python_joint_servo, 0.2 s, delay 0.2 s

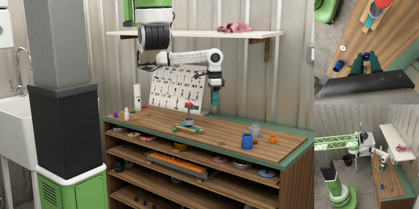R joints -57 69 93 108 -69 -94 -5, 733 -11 177, 0 -1 -100, 72 69 0, 23. Torso joints 528. Base. Camera -636 -907 607, 70 66 -26, 68 -74 -3
arm.servo_j([-0.987, 1.196, 1.622, 1.891, -1.201, -1.633, -0.094])
arm.gripper.move(0.023)
torso.move(0.528)
base.move(0.000, 0.000, 0.000)

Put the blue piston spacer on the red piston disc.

arm.servo_j([-1.210, 1.269, 1.555, 2.040, -1.309, -1.716, -0.071])
arm.gripper.move(0.000)
